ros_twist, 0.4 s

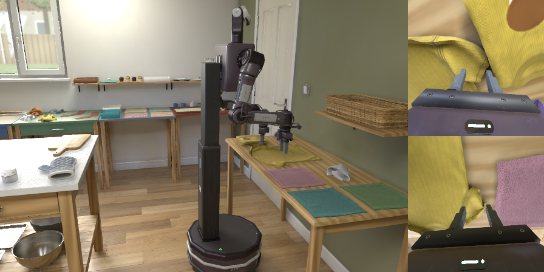R 312 -179 98, 0 0 -100, 0 -100 0, 45. L 327 183 42, 0 0 -100, 49 87 0, 45. Base. Camera -531 -1784 676, 20 94 -27, 98 -21 0

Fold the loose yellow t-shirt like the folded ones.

right_twist: {linear: {x: 0.000, y: 0.000, z: 0.000}, angular: {x: 0.00, y: 0.00, z: 0.00}}
right_gripper: {position: 0.045}
left_twist: {linear: {x: -0.002, y: 0.001, z: -0.063}, angular: {x: 0.00, y: 0.00, z: 0.00}}
left_gripper: {position: 0.045}
cmd_vel: {linear: {x: 0.000, y: 0.000}, angular: {z: 0.000}}
